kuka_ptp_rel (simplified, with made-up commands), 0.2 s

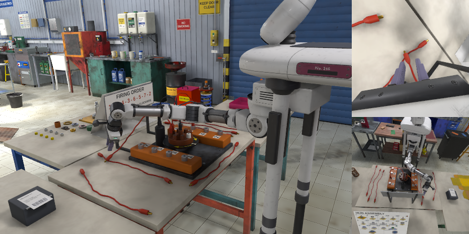R joints 6 84 -78 68 58 -84 172, 907 291 92, 44 2 -90, 83 -39 40, 28. Torso joints 619. Base. Camera -256 992 662, 67 -68 -31, -72 -69 -4

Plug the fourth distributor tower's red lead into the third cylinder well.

PTP_REL {A1 -0.96, A2 -0.67, A3 1.20, A4 -3.76, A5 2.49, A6 0.51, A7 -4.15}
